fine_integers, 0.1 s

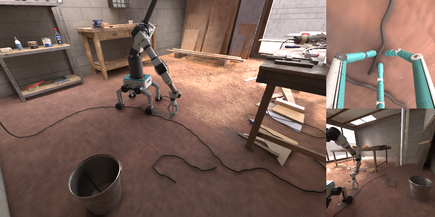R 492 -137 12, 0 0 -100, 99 -17 0, 27, tips 0 -19 199, 16 8 199, -21 11 199. Base. Camera 871 -1582 1009, -28 81 -52, 95 31 -3
49236,-13660,1151,-23952,-20275,-34,2746,0,-1919,19942,1553,840,19936,-2083,1098,19913,0,0,0

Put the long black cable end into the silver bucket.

49139,-13877,825,-23990,-20299,-2,1238,0,-1250,19986,1042,590,19973,-2071,1197,19931,-7,-14,2
